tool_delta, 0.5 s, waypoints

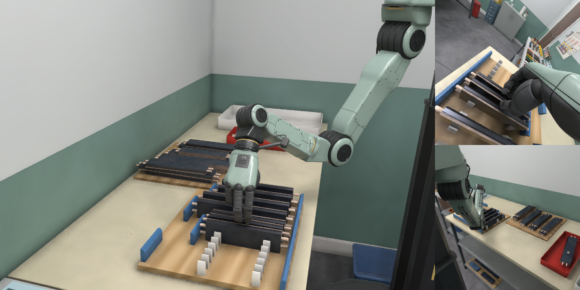R 86 526 967, 0 100 -1, -28 -1 -96, 14, tips 20 40 148, 30 73 150, 8 73 149, -13 51 67. Base. Camera 1443, 1 33 94, 100 -2 0

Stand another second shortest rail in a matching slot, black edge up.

R466464490499503537529t500484500i500516500m500516500r500497510 B500500500
